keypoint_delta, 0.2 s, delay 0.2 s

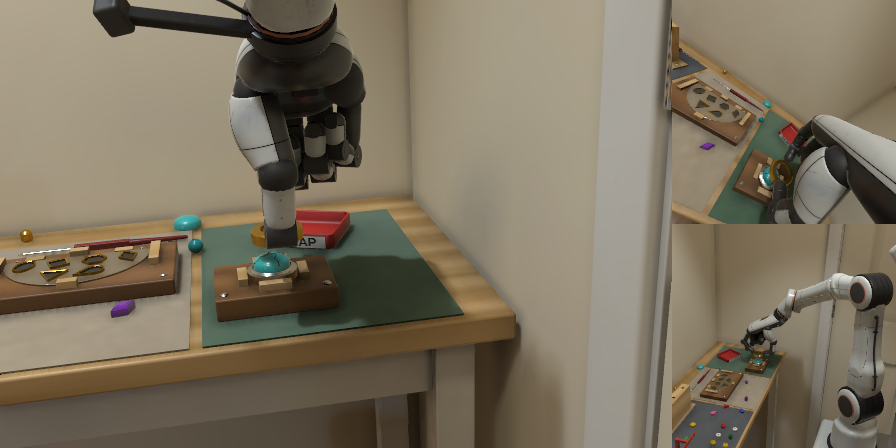R -61 231 650, 0 100 1, -7 -1 100, 21, tips 24 37 155, 24 95 156, 9 64 90, -14 60 80, -31 60 72. Camera 289, -2 33 95, 100 6 0

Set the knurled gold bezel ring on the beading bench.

R568509516498499514501500484t500504498i501497499m500500500r499502499l500500500
